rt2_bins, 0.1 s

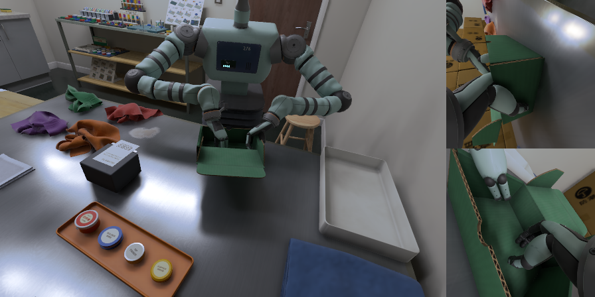R 477 -41 16, 1 0 -100, 87 50 1, 28, tips 11 18 104, 18 58 105, 3 59 105. L 483 93 25, 70 8 -71, -8 100 3, 5, tips 8 -30 104, 18 -48 103, 4 -47 105. Base. Camera 1133 -25 509, -80 -1 -59, -6 100 7

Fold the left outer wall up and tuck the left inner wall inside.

0 128 128 128 128 128 128 151 128 128 128 128 128 128 128 128 128 128 128 128 128 128 128 253 128 128 128 128 128 128 128 128 128 128 128 128
